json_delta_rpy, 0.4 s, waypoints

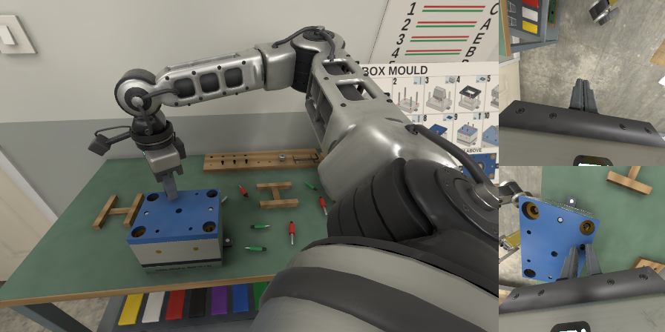R 418 -232 140, 1 1 -100, 94 -33 1, 15. L 336 259 222, 1 0 -100, -71 70 -1, 0. Base. Head -54 36. Camera 91 -72 445, 47 -65 -59, -81 -59 0

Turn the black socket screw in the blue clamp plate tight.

{"right": {"position": {"x": 5.4, "y": 5.7, "z": -0.4}, "rotation": {"roll": -0.2, "pitch": 0.4, "yaw": -0.1}}, "left": {"position": {"x": 0.3, "y": 0.9, "z": -0.5}, "grip": 0.05}}
